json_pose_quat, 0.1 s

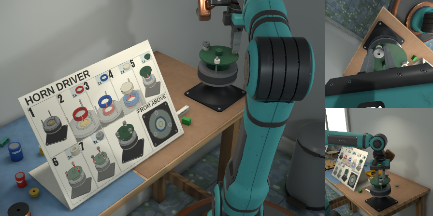R 353 -238 180, -1 0 -100, -84 54 1, 24. Base. Camera -501 712 818, 65 -50 -58, -61 -79 0
{"arm": {"position": [0.353, -0.238, 0.180], "rotation": [0.003, 0.482, -0.876, -0.002], "gripper": 0.024}, "base": [0.000, 0.000, 0.000]}

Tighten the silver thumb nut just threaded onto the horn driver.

{"arm": {"rotation": [0.001, 0.161, -0.987, -0.001], "gripper": 0.013}}
